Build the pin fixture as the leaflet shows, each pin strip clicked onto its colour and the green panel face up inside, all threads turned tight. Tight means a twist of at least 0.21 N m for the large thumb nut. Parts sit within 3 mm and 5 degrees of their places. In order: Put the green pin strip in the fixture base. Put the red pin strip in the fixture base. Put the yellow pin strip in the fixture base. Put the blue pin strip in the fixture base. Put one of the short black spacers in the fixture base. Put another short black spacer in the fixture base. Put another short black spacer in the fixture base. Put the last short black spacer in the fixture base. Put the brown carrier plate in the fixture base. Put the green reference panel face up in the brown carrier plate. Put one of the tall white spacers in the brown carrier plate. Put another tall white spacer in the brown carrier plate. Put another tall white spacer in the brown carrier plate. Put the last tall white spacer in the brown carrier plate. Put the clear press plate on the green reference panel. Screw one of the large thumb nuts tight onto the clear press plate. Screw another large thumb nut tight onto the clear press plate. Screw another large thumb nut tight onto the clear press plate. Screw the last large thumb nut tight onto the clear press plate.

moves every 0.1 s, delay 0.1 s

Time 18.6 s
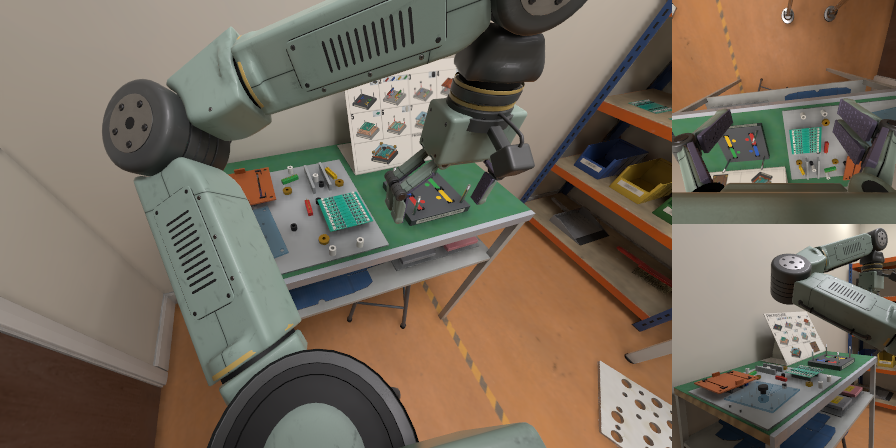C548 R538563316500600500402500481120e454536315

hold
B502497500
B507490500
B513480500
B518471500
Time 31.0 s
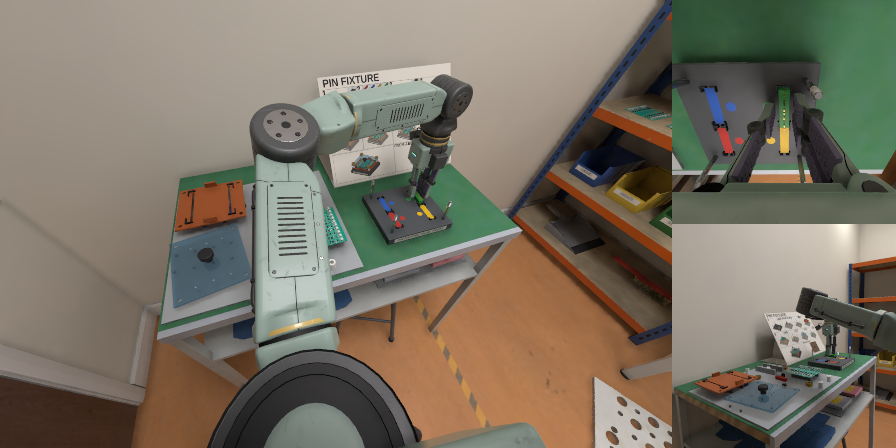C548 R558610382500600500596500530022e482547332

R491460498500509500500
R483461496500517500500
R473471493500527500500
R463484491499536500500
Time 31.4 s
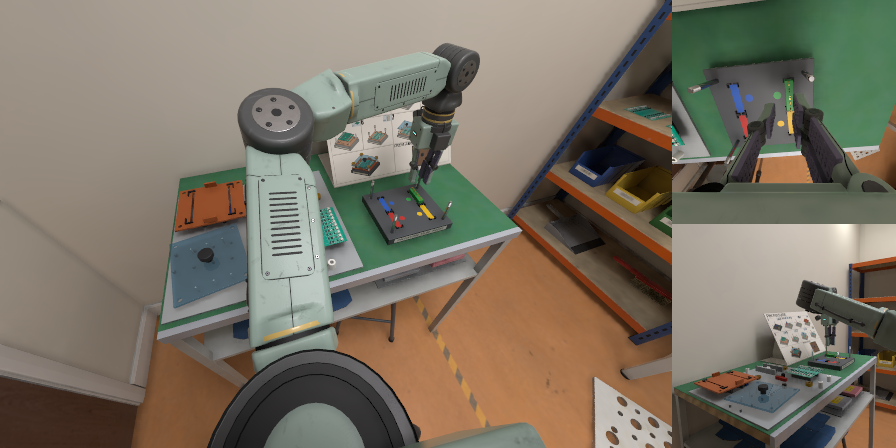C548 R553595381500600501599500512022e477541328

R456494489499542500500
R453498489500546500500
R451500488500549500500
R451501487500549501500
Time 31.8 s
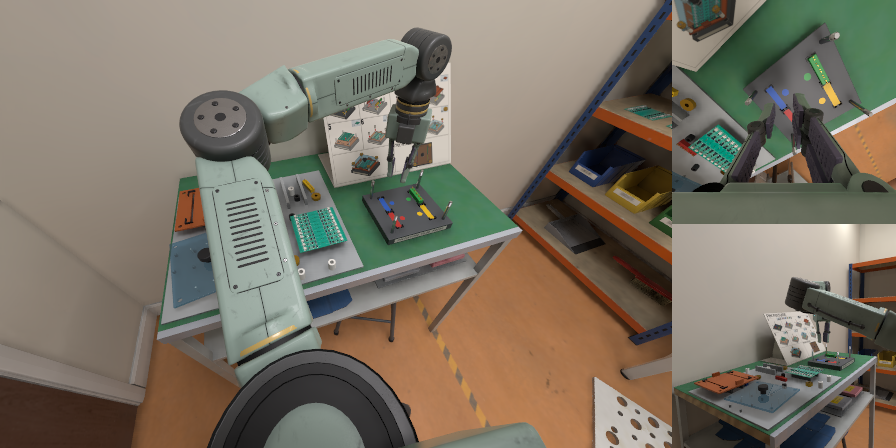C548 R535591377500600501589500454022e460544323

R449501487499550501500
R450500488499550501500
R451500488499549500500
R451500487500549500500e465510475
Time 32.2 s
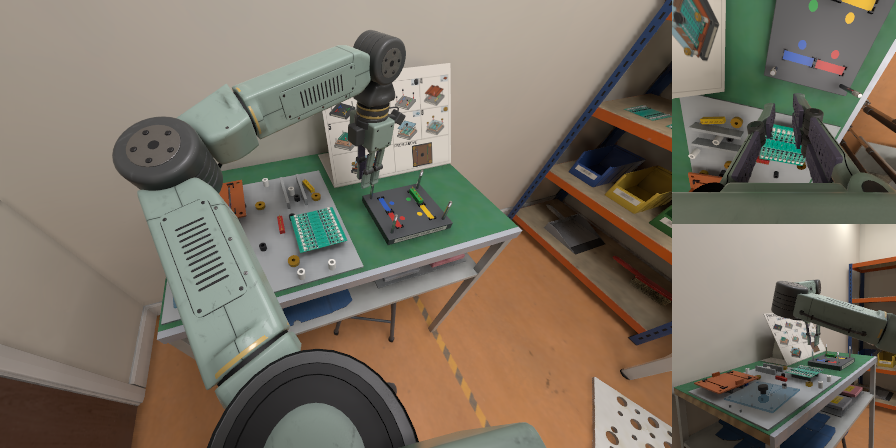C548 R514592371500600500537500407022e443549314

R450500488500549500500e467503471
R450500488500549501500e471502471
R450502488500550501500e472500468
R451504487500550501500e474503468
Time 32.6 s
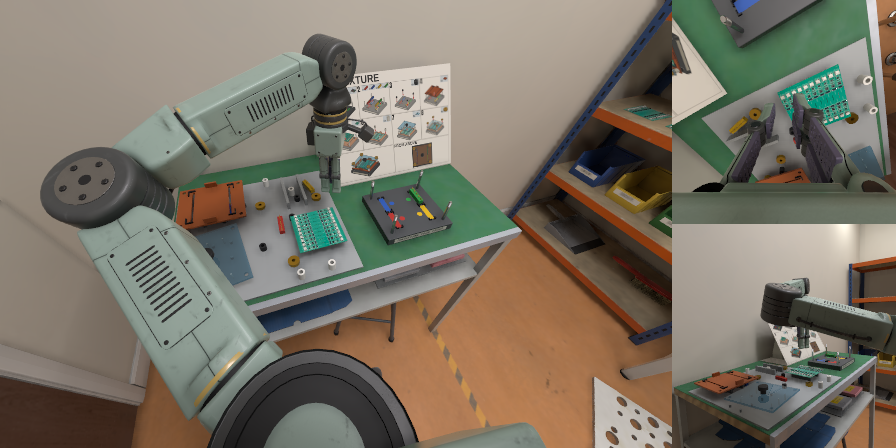C548 R493592366500600501469501405022e430551301

R452509488500548501500e476501466
R454519488499546501500e477510469
R458527489499541501500e479520474
R467531492499534500500e482526479
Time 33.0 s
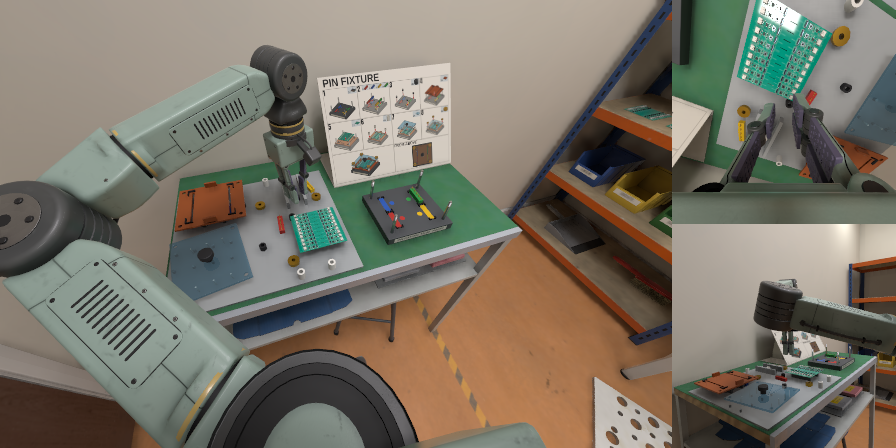C548 R474597361500600500417500445022e420555289

R476529494500525500500
R487520497500514500500
R494510498500506501500
R498504499
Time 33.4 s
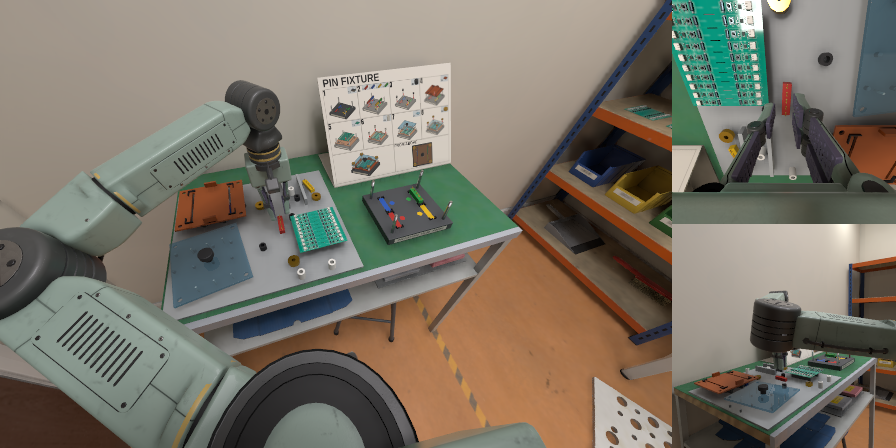C548 R465607359501600500404501472022e416562284

R500501500
R500500500500500500500
hold
R500500500
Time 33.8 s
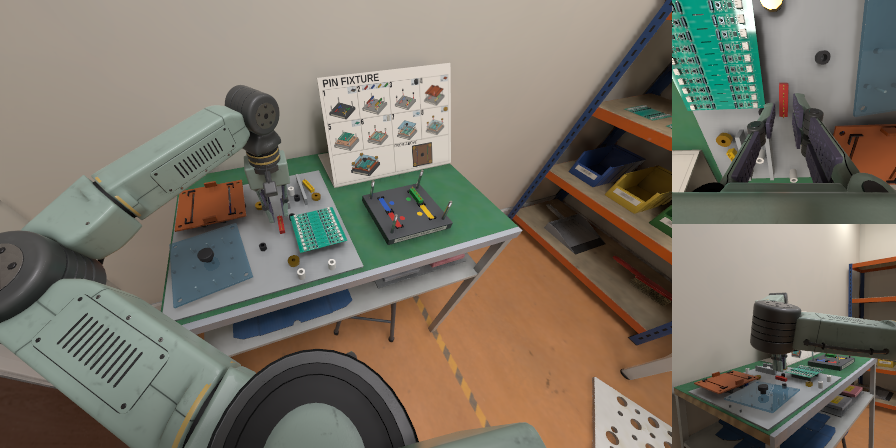C548 R465608359500600500404500473022e416562284

R501502501500500500497
R501506501
R500512501
R500518501
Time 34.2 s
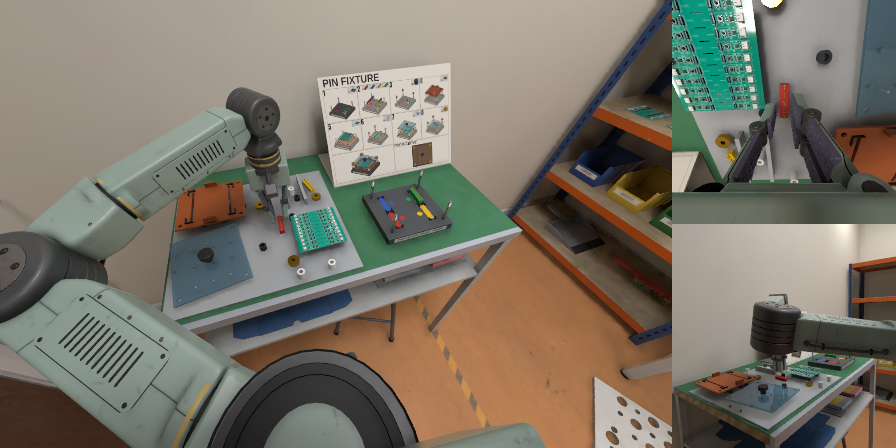C548 R465610359500600500404500473019e416563284

R500519500
R500516500
R500509500
hold
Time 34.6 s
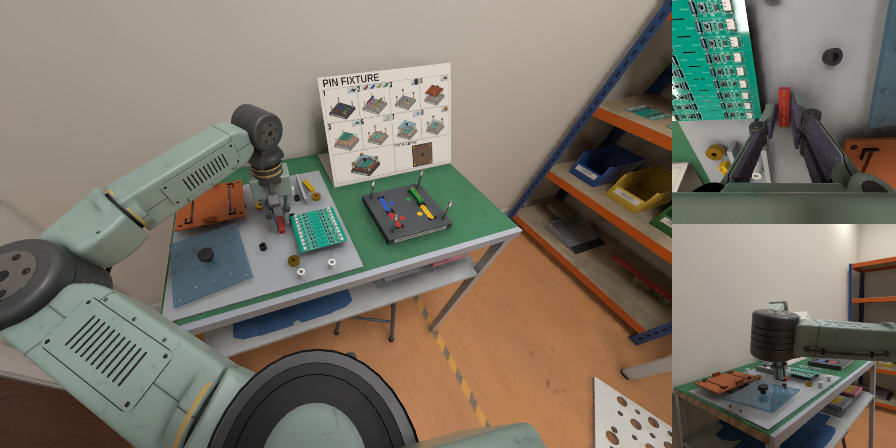C548 R465616359500600500404500473019e416566284

hold
hold
R500500500500500500481
hold
hold
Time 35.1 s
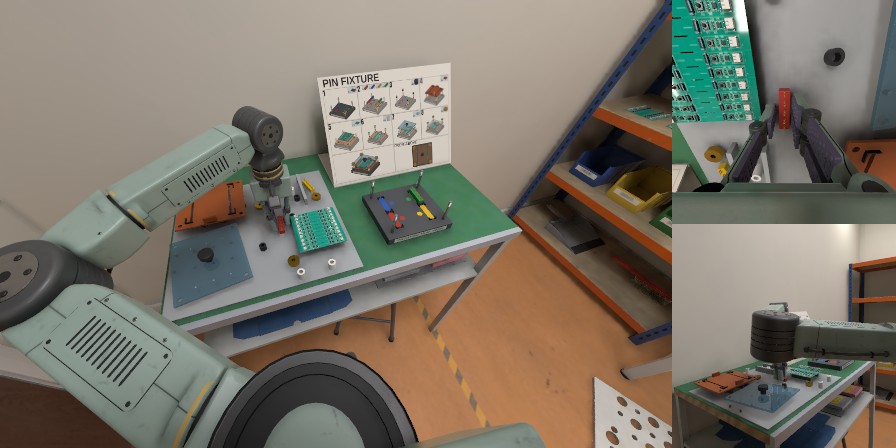C548 R465617359500600500404500473016e416566284

hold
hold
hold
hold
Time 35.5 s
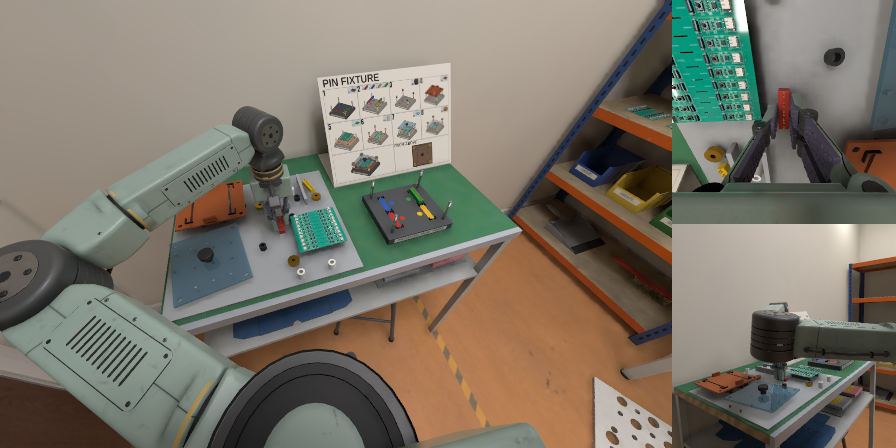C548 R465617359500600500404500473013e416566284

hold
R500496500
R500491500
R500480500
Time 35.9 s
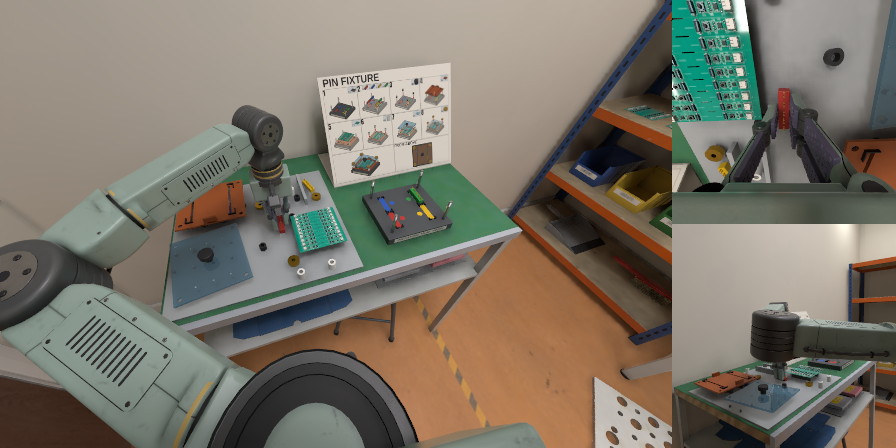C548 R465615359500600500404500473013e416565284

R501468500
R506460500e507473504
R515462500e510464504
R526471501500499500500e513468509
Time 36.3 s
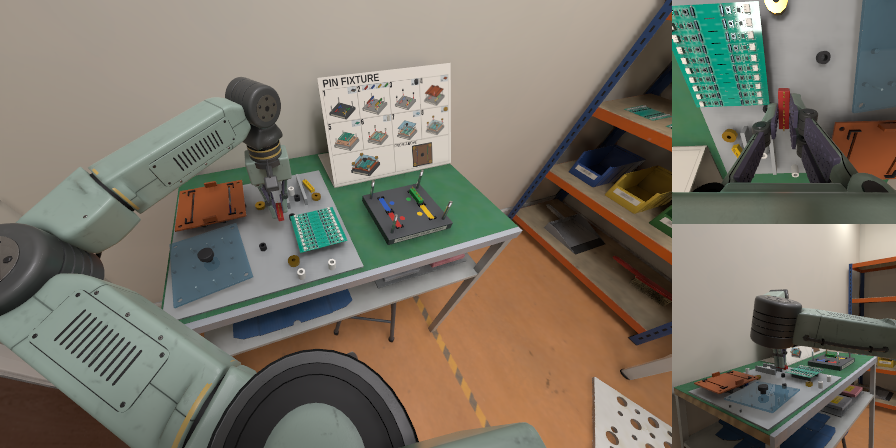C548 R468601359500600500404500473013e418555285

R538483501
R549493501
R556498501
R559500501500499500500
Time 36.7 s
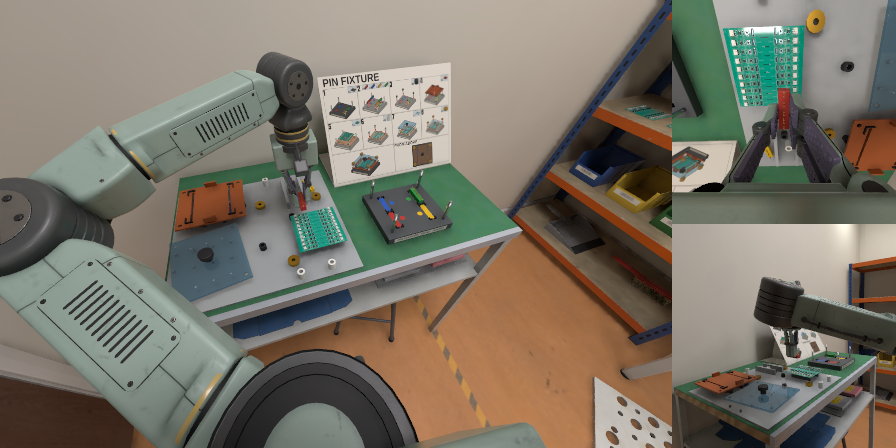C548 R487596360500600500404500472013e426548294

R558500501
R559500501500499499500e528500534
R559500501500499499500
R558501501500499499500
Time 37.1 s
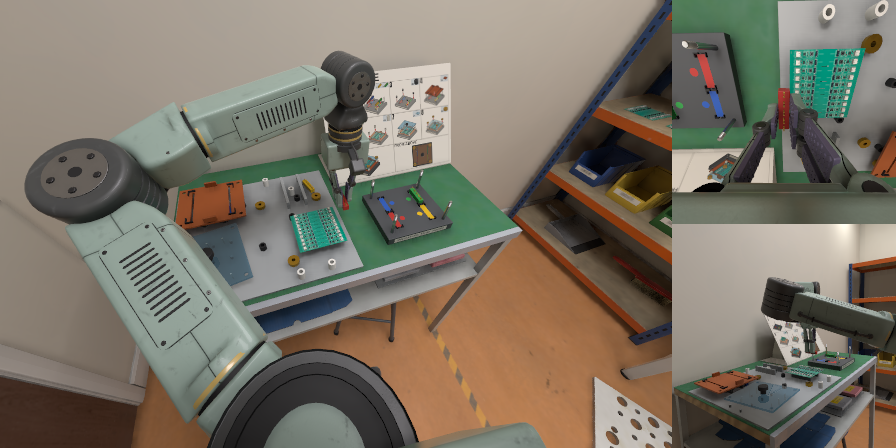C548 R511596360499600500404499471013e438547308

R559500501500499499500
R554500500500499499500
R546500500
R534500500
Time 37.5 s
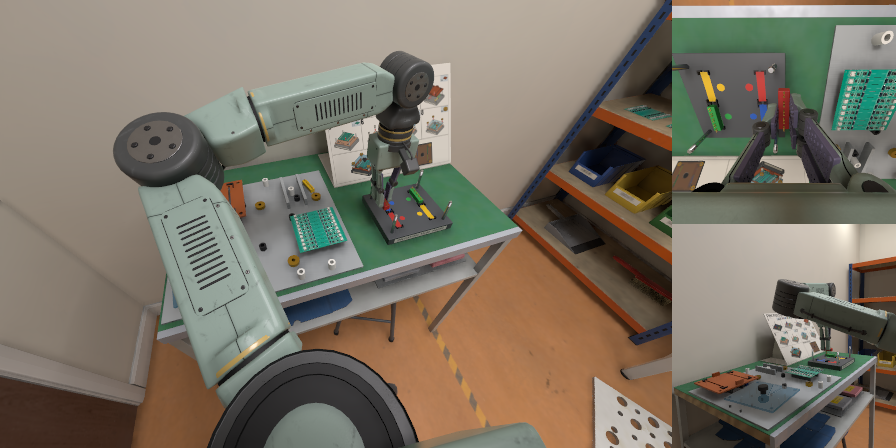C548 R533596360500600499405500470013e453545320

R522499501501499500500
R512499501
R505500500
hold
